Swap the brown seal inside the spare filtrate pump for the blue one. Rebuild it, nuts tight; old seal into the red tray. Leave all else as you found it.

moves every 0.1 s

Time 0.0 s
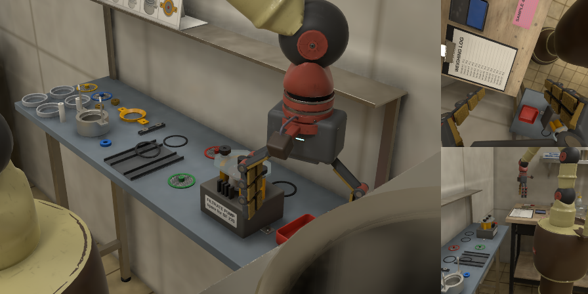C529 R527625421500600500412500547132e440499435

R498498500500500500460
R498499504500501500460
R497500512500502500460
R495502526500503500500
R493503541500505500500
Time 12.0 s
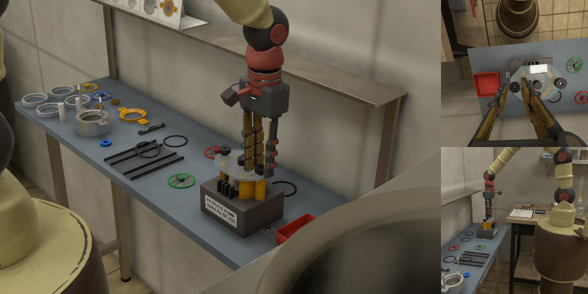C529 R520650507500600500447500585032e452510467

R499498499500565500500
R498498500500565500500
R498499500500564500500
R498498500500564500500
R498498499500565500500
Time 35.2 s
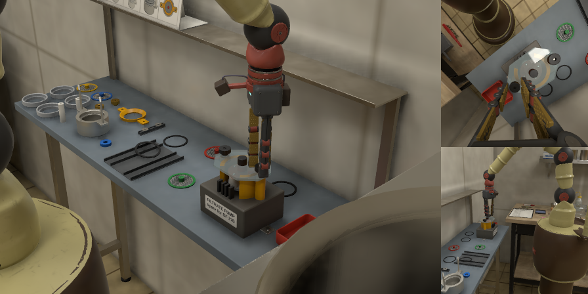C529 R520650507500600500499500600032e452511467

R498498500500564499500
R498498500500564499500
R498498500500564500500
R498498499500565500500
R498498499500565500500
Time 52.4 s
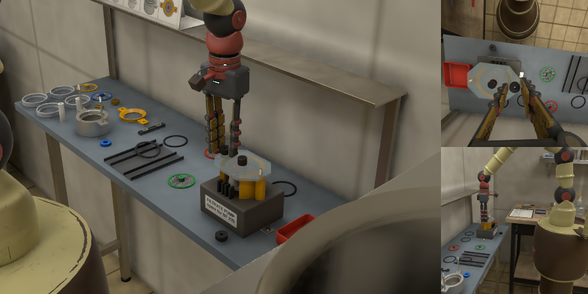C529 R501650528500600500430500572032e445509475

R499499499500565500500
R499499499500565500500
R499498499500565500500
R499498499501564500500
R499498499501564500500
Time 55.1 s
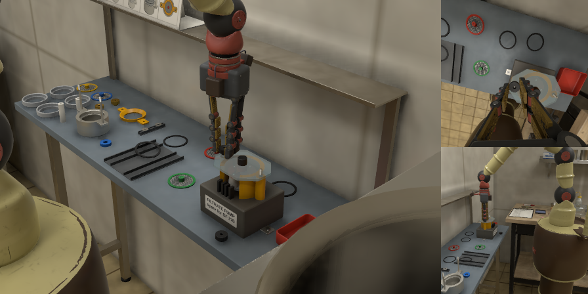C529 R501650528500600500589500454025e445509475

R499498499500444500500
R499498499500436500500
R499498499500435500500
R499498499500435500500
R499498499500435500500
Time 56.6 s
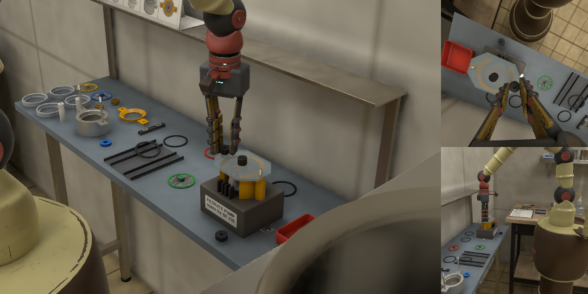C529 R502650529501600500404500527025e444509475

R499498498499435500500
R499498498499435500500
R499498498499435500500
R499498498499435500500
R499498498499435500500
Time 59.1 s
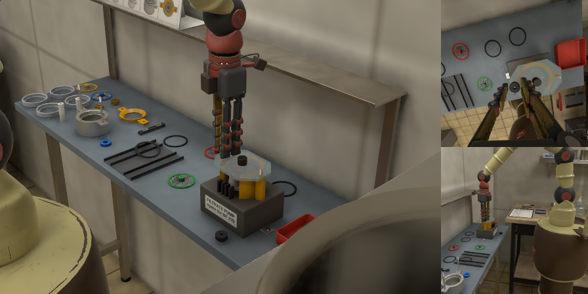C529 R501650529500600500551500414032e444509475

R498498499500514500500
R499498499500537500500
R499498499500556500500
R500499499500564500500
R499499499500565500500
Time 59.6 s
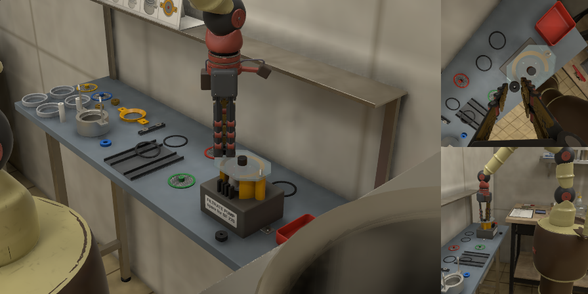C529 R501650528500600500488500401032e444509475

R500499499500565500500
R500498499500565500500
R500498499500565499500
R499498499500565499500
R499499499500564500500
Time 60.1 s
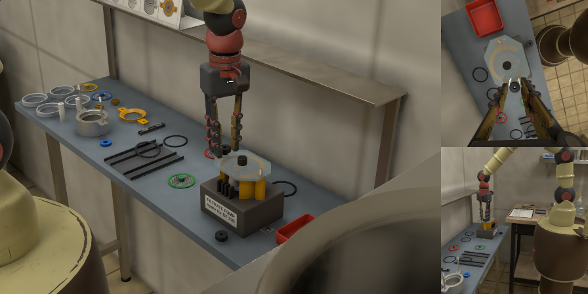C529 R502650528500600499409500458032e444509475

R499499499501564500500
R500498499501565500500
R499498499500565500500
R499498499500565500500
R499499499500565500500
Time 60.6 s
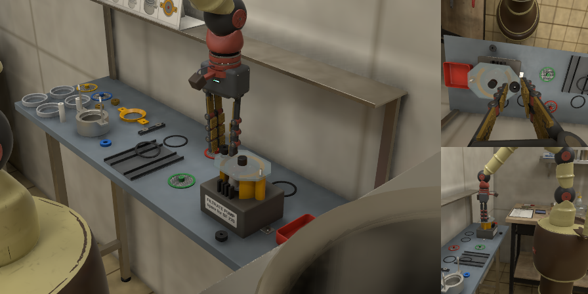C529 R501650528500600500430500572032e445509475

R499498499500565500500
R499498499500565500500
R499498499500564500500
R499499499500564500500
R499499499500565500500
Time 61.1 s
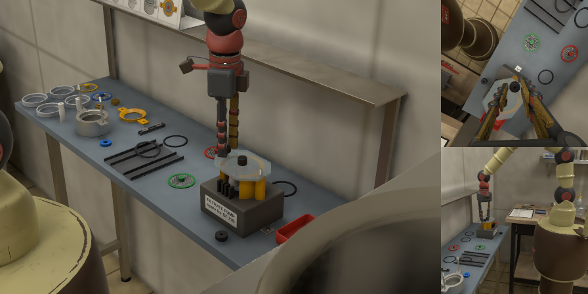C529 R501650528500600500534500594032e445509475

R499499499500565499500
R498498499500565499500
R498498499501565499500
R499498500501565500500
R499498500501564500500
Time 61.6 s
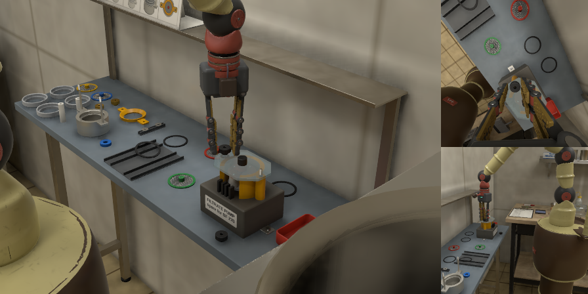C529 R501650528500600500600500509032e444509475

R499498500500564500500
R499499499500551500500
R499499499500528500500
hold
hold
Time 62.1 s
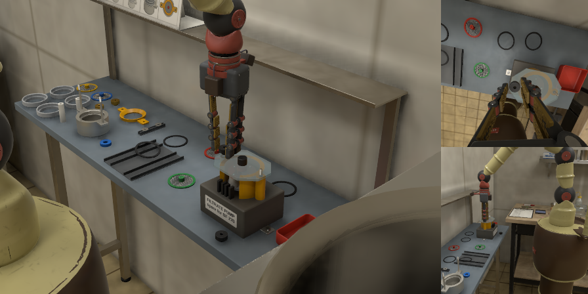C529 R501650528500600500582500443032e444509475

hold
R499498500500500500490
hold
hold
hold
hold
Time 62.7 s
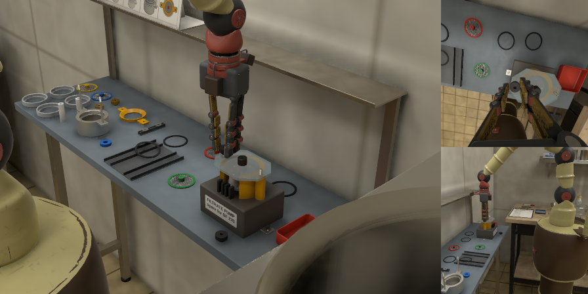C529 R501650528500600500583500444025e444509475

hold
R499498499500486500500
R499498499500462500500
R499498499500443500500
R499498499500436500500
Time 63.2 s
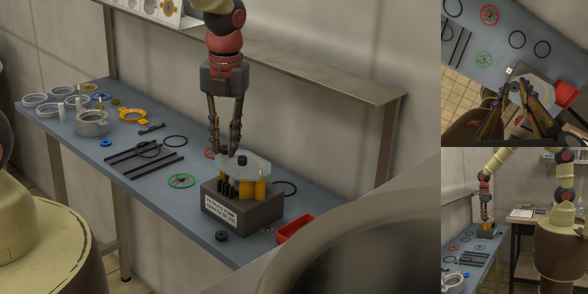C529 R501650528500600500596500473024e444509475

R499499499500436500500
R499499499500435500500
R499499499500435500500
R499499499500435500500
R499499499500435500500
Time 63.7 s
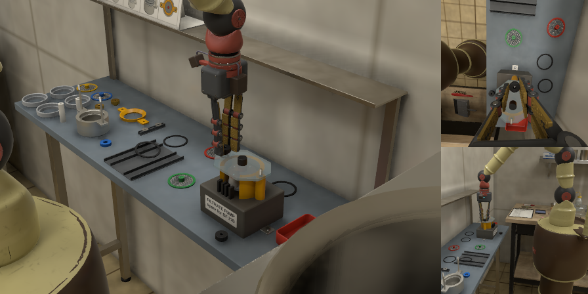C529 R501650528500600500558500582024e444509475

R499499499500435500500
R499499499500435500500
R499499499499436500500
R499499499499436500500
R499499499499435500500
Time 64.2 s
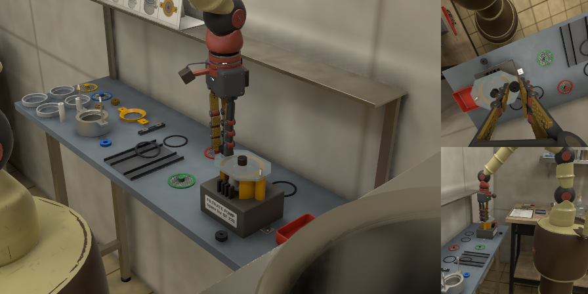C529 R502650528500600500452500588024e444509475

R499499499500435500500
R499499499500435500500
R499499499499435500500
R499499499499435500500
R499499499499435500500
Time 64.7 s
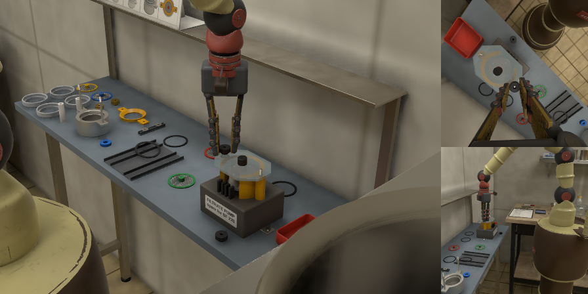C529 R502650528500600500400500505024e444509475

R499499499500435500500
R499499499500435500500
R499499499500435500500
R499499499500435500500
R499499499500435500500
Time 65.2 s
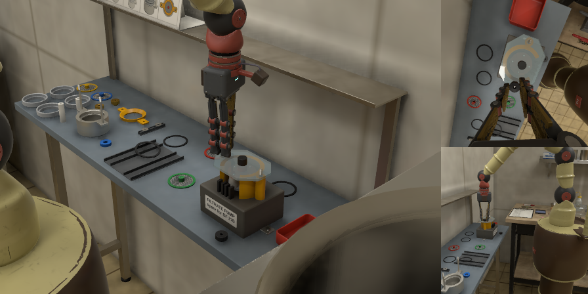C529 R501650528500600500462500407024e444509475

R499499499500435500500
R499499499500435499500
R499499499500449499500
R499499499500473500500
hold
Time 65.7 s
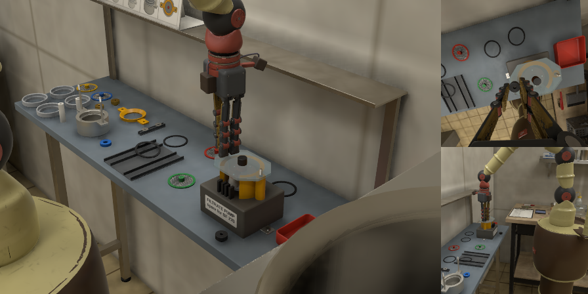C529 R501650528500600500550500413024e444509475

R499499499500499500500
hold
R499499499500500500507
hold
hold
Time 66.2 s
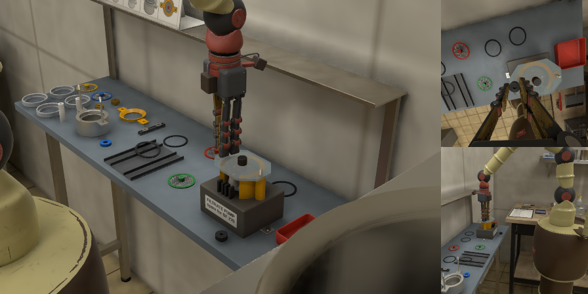C529 R501650528500600500551500414024e444509475

hold
hold
hold
R499498500500504500500
R499499500500525500500
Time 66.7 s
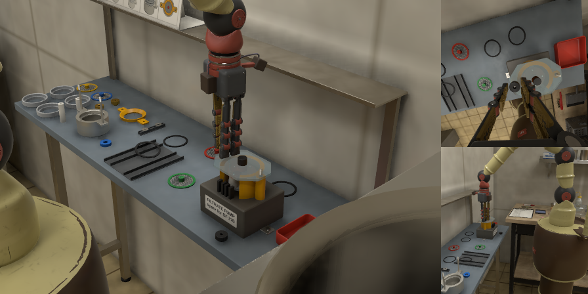C529 R501650528500600500547500412032e444509475

R500499500500548499500
R500499499500562499500
R499498499500565500500
R499498499500565500500
R500498499500565500500
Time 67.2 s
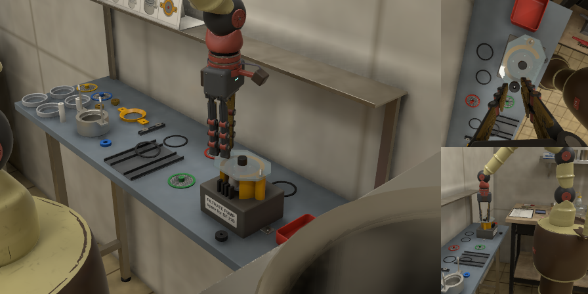C529 R501650528500600500455500411031e444510475

R500499499500565500500
R500499499501565500500
R499498499500564499500
R499498499500564500500
R499498499500565500500
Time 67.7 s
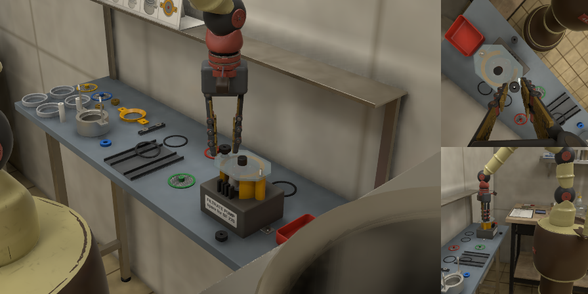C529 R501650528500600500401500512032e444509475

R500499499500565500500
R499499499500565500500
R499499499500565500500
R499498498500565500500
R499498498500564500500
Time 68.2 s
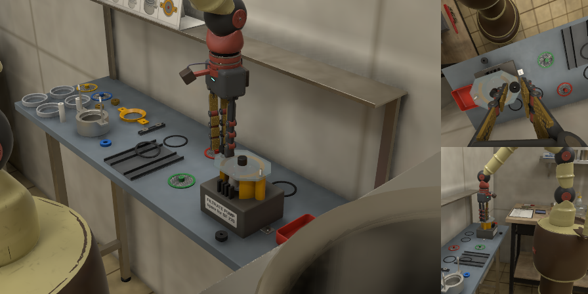C529 R501650528500600500469500595031e445510475

R499498499500564499500
R499498499500565499500
R499498499501565500500
R499499499501565500500
R499499499500565500500
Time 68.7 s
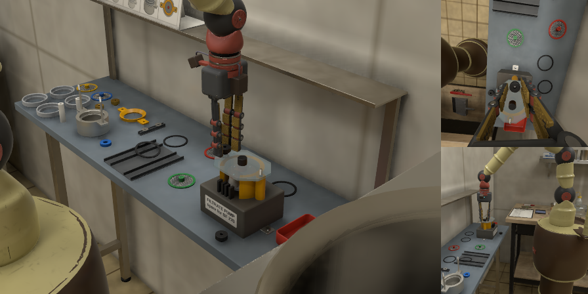C529 R501650528500600500572500569031e444509475

R498498500500565500500
R498498500500564500500
R499498500500564499500
R499499499500565499500
R499499500501561500500
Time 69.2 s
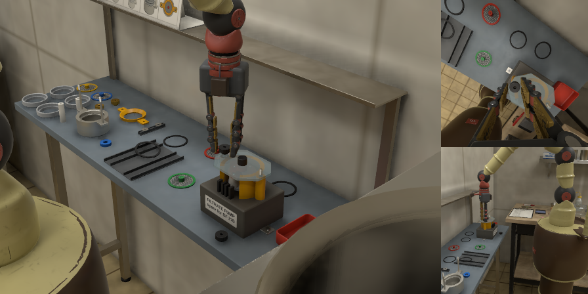C529 R501650528500600499597500476031e444509475

R499499499501540500500
R500498499500517500500
hold
hold
hold
R499498499500499500491
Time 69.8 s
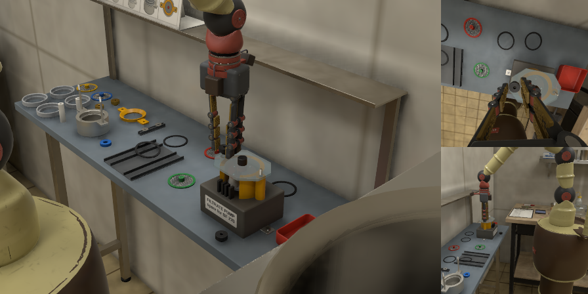C529 R501650528500600500582500443032e444510475

hold
hold
R499499500
hold
hold
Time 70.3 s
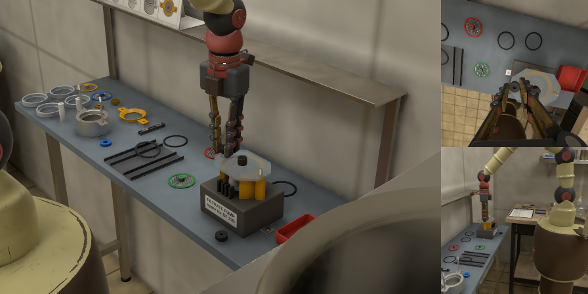C529 R501650528500600500583500444025e444510475

R499499499500487500500
R499499499500463500500
R499499499500444500500
R499499499500436500500
R499499499500435500500
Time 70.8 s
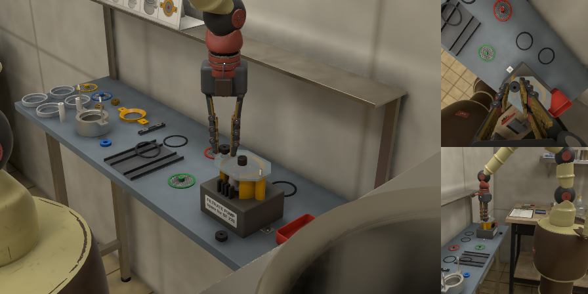C529 R501650528500600500600500506024e444510475

R499498499500435500500
R499498499500435500500
R499498499500435500500
R499498499500435500500
R499498499500435501500
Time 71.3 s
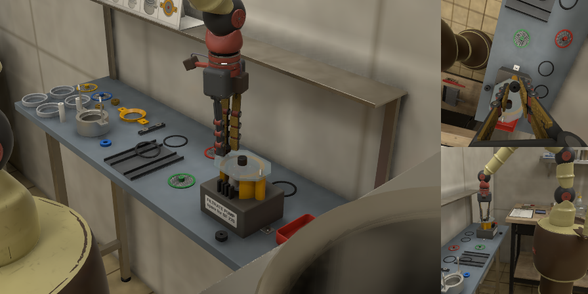C529 R502650528501600500538500593024e444509475

R499498499500435501500
R499498499499435500500
R498498499500435500500
R498498499500435500500
R499498499500436500500
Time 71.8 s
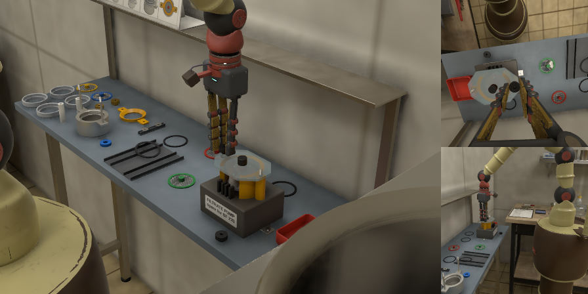C529 R502650528500600500433500574025e444509475

R499498499499436500500
R499498499499435500500
R499498499499435500500
R498498499500435500500
R498498499500435500500
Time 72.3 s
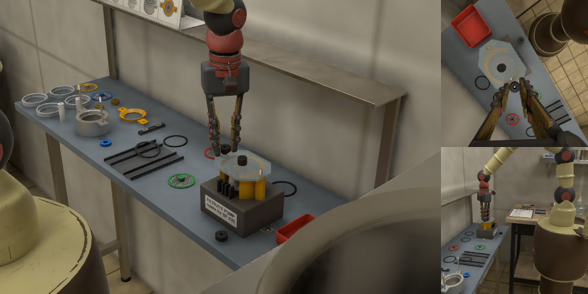C529 R501650528500600500404500472024e444509475

R498498499500435500500
R499498499500435500500
R499498499500435500500
R499498499500435500500
R499498499500435499500
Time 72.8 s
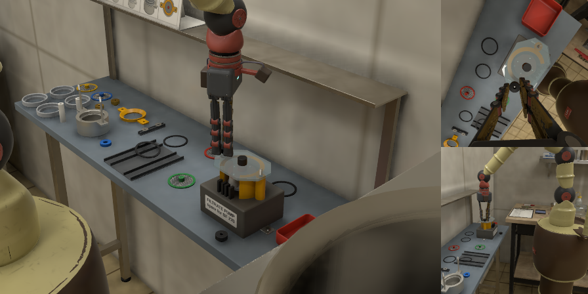C529 R501650528500600500473500404024e444509475

R499498499500435499500
R499498499500449500500
R499498499500473500500
R499498499500492500500
hold
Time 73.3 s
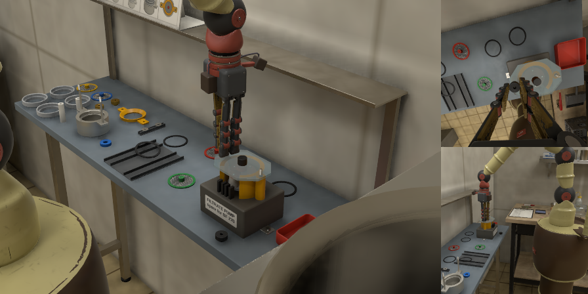C529 R501649528500600500551500414024e444509475

hold
R499498499500500500507
hold
hold
hold
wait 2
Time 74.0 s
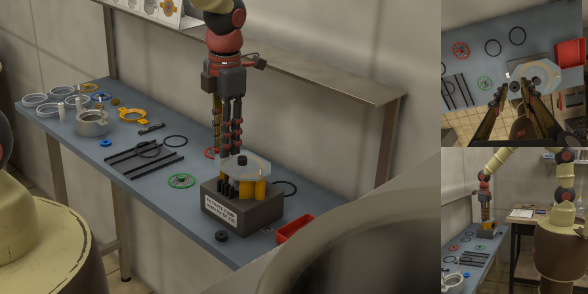C529 R501649528500600500551500414032e444509475

R499499500500504500500
R499499500500525500500
R499499499500548500500
R500498499500562499500
R500498499500565499500
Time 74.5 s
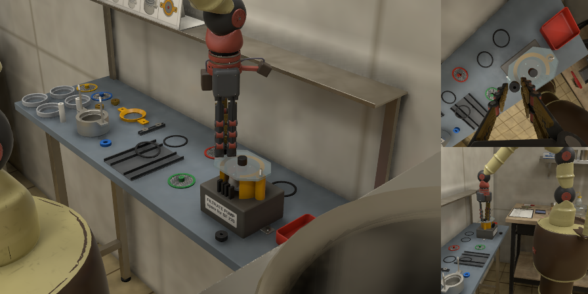C529 R501650528500600500510500401032e444509475

R500498500500565500500
R499499499500565500500
R500499499500565500500
R499499499500565500500
R500498499501564500500
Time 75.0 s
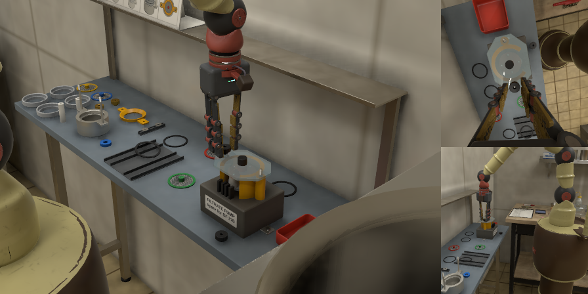C529 R501650528500600500409500458032e444510475

R499498499500564500500
R499498498500565500500
R499499499500565500500
R500499499500565500500
R499498499500565500500
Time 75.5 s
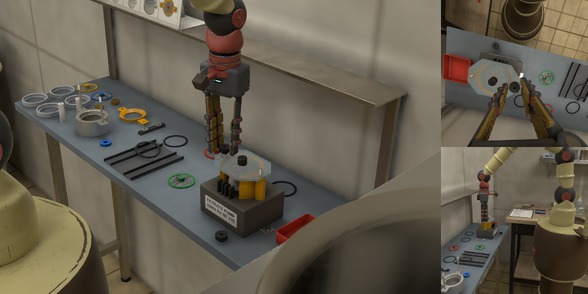C529 R501650528500600500423500564032e444510475

R499498499500565500500
R499498499500564499500
R499499499500564500500
R499498499500565500500
R499499499501565500500
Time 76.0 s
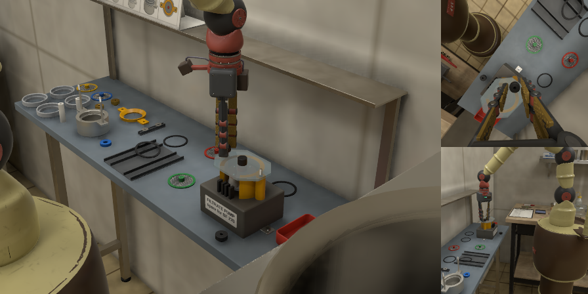C529 R501650528500600499524501597032e444510475

R499498499500565499500
R498498499500565500500
R498498500500565500500
R499499499501565500500
R499499499500564499500
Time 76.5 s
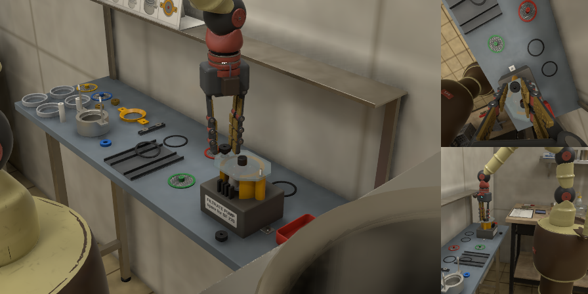C529 R501650528500600500598500520032e444510475

R499498499500564499500
R499498500500561500500
R499498500501540500500
R499499499500517500500
R499499499
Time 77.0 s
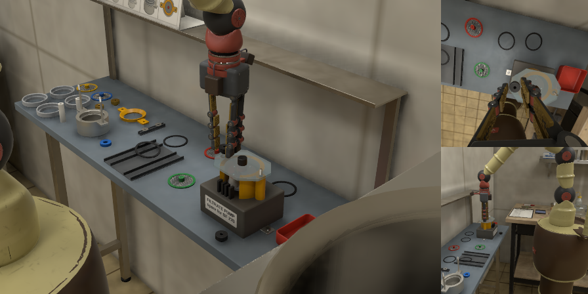C529 R501649528500600500583500444032e444509475

hold
hold
R499498499500499500490
hold
hold
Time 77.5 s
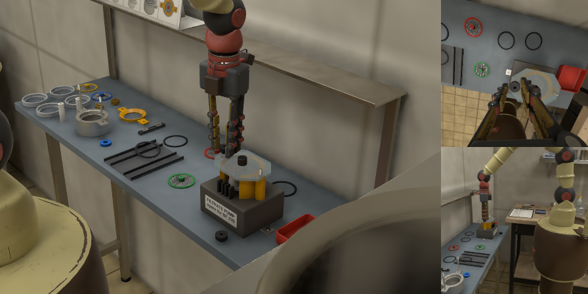C529 R501649528500600499583500444032e444510475

hold
hold
hold
R499498500500487500500
R499498500500464500500
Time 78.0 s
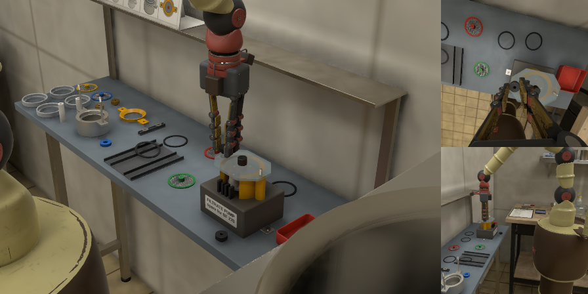C529 R501649528500600499586500448024e444510475

R499498499500445500500
R499498499501438500500
R499498499501437500500
R499499500500437500500
R499499500500437500500
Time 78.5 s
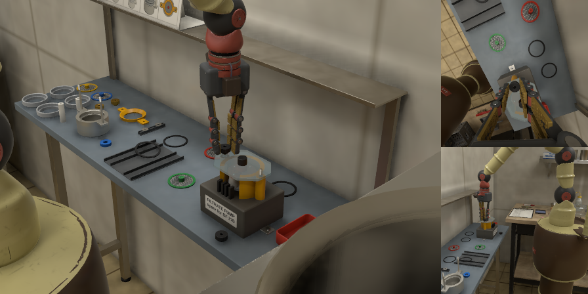C529 R501649528500600500589500546024e444509475

R499499500500436500500
R499499500500436500500
R498499499500437500500
R498499499500437500500
R499499499500437500500
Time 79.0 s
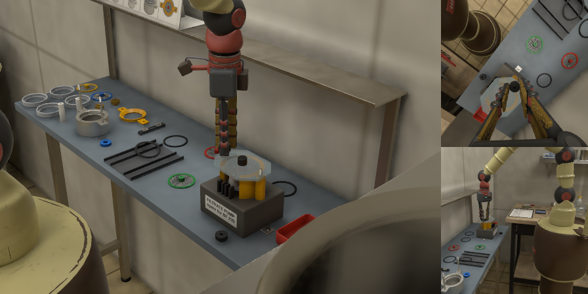C529 R502649528501600500500500600024e444509475

R499499499499437500500
R499499499499437500500
R498498499499450500500
R498496499500473500500
R498494499
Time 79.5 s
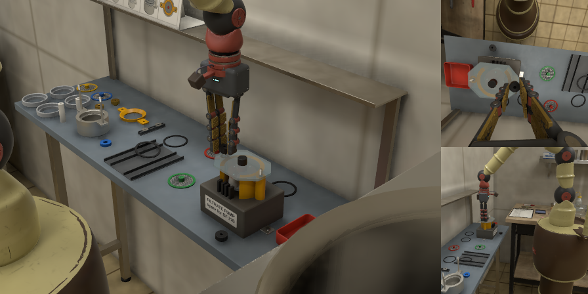C529 R502649528501600500422500563024e444509475

R499493498
R499494499
hold
R499497499
R499498499
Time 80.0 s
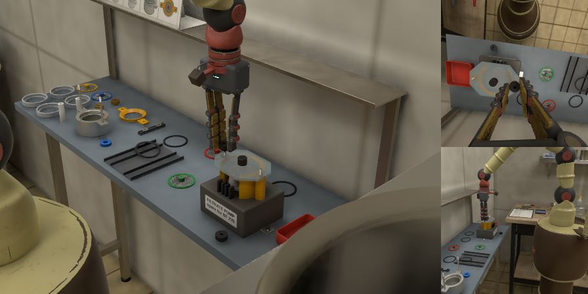C529 R501647528500600500422500562024e443509474

R499498499500500500500
R499498499500500500504
R499495499
R498491498
R492490491
R485492482500502500500
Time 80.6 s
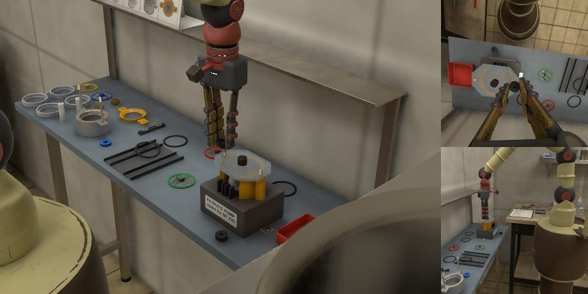C529 R500645526500600500422500562024e441507472

R478497473500503500500
R475503470500505501500
R476514473499506501500
R481525478499506500500
R486539484499505500500
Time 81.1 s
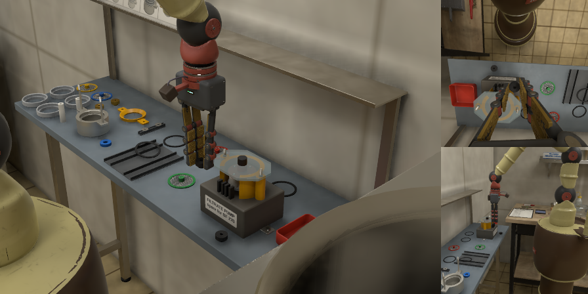C529 R489652514500600500428500569024e436505466

R490548487500505500500
R493554490500506500500
R495554493501506500500
R497546496
R499535498501502499500
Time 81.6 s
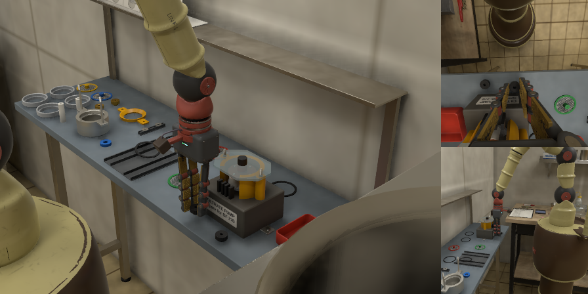C529 R486678510499600500434500575024e447516476

R500521499
R499512499
hold
hold
R499500499500501500511
